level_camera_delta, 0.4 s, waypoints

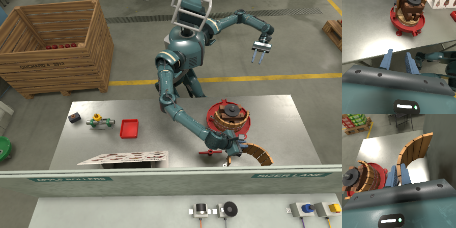R 313 851 373, 80 57 15, 18 1 -98, 12. L 530 882 981, -33 62 -72, -91 0 42, 34. Base. Camera 1116, -4 84 55, 100 5 0

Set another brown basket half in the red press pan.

R500416524499500499488 L500500500500500500500
